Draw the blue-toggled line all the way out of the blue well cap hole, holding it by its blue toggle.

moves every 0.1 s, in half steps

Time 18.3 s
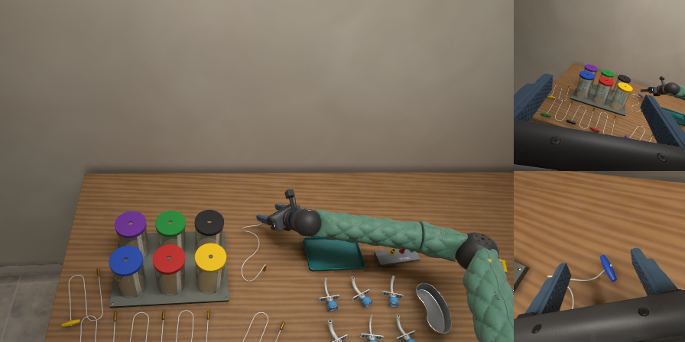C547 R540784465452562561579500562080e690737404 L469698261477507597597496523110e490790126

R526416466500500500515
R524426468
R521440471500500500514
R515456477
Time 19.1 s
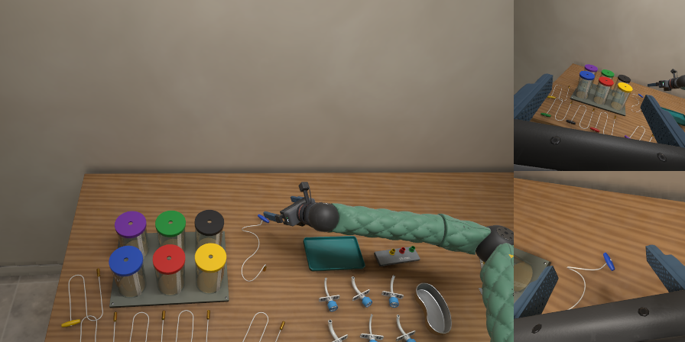C547 R546766457452562562579500562109e698726403 L469698261477507597597496523110e490790126

hold
hold
hold
hold
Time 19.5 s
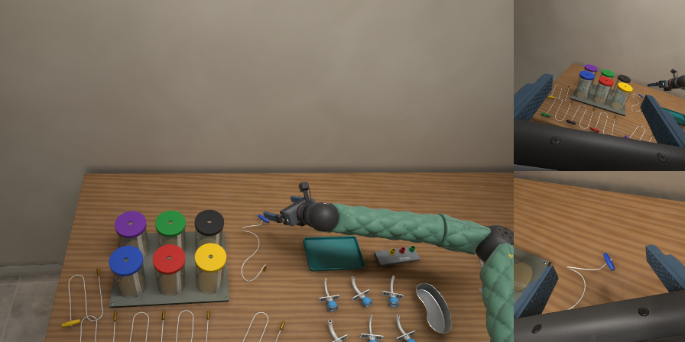C547 R546766457452562561579500562109e698726403 L469698261477507597597496523110e490790126

R501496498
hold
hold
hold
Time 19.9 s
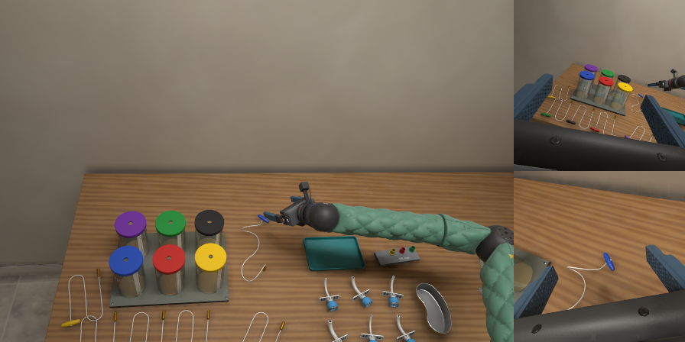C547 R546766457452562561579500562109e698726403 L469698261477507597597496523110e490790126

done
